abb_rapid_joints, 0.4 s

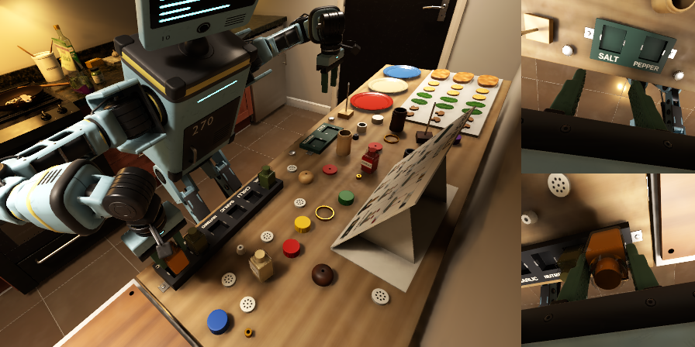R joints 131 84 -101 119 -81 93 38, 380 -414 965, -6 8 -100, -5 -100 -8, 44. L joints 147 84 -101 130 -75 102 46, 344 378 1040, 1 0 -100, -2 -100 0, 55. Torso joints 412. Base. Camera 805 -542 1479, -53 56 -64, 78 62 -10
T_ROB_R: MoveAbsJ [131.2,84.4,-100.9,119.2,-81.1,93.0,38.1], vmax, fine, tool0;
T_ROB_R: g_MoveTo 43.6;
T_ROB_L: MoveAbsJ [147.0,84.0,-101.1,130.3,-75.0,102.1,46.5], vmax, fine, tool0;
T_ROB_L: g_MoveTo 54.5;
Set_torso [412.1];
Set_base [0.0,0.0,0.0];

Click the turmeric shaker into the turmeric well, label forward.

T_ROB_R: MoveAbsJ [128.0,89.3,-101.9,125.0,-83.5,90.0,36.3], vmax, fine, tool0;
T_ROB_R: g_MoveTo 35.4;
T_ROB_L: MoveAbsJ [147.0,84.1,-101.1,130.3,-75.1,102.1,46.5], vmax, fine, tool0;
Set_base [-0.1,0.0,0.0];
